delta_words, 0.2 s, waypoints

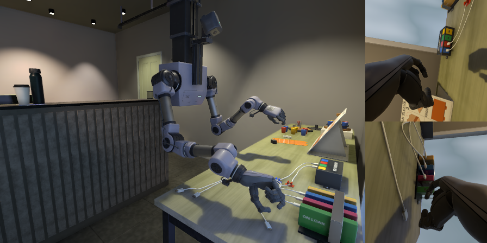R 289 368 520, 26 62 -74, 97 -20 17, 15, tips 15 26 108, 23 67 109, 5 44 74, -11 40 66, -27 38 59. L 626 209 1152, 68 73 7, -29 18 94, 15, tips 15 -26 108, 23 -67 109, 5 -44 74, -11 -40 66, -27 -38 60. Base. Camera 1239, 0 16 99, 100 0 0

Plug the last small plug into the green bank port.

R left 13 down 2 near 8 tipnear 2 cw 12 tipright 1 close 1t500500500i500500500m500500500r500500499l500500500 L right 0t500500499i500500500m500500500r500500500l500500500 B500500500
